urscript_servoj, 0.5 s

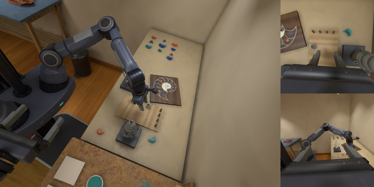R joints 45 22 45 94 49 90 74, 402 -122 440, -19 98 -7, 98 19 -2, 110. L joints 33 51 53 83 103 -64 41, 611 266 147, 32 8 -94, 8 -100 -6, 47. Torso joints 582. Base. Camera 712 -205 875, -17 58 -79, 88 45 14
servoj([0.7838, 0.3785, 0.7856, 1.6456, 0.8520, 1.5687, 1.2906]) # right
rq_move(0) # right
servoj([0.5778, 0.8952, 0.9195, 1.4554, 1.8046, -1.1145, 0.7217]) # left
rq_move(147) # left
set_torso([0.582])
set_base([0.000, 0.000, 0.0000])

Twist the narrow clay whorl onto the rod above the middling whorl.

servoj([0.7835, 0.3796, 0.7854, 1.6454, 0.8513, 1.5686, 1.2900]) # right
servoj([0.8161, 1.0107, 0.9671, 1.3672, 1.8434, -0.9710, 0.0921]) # left
set_base([0.000, 0.000, 0.0001])
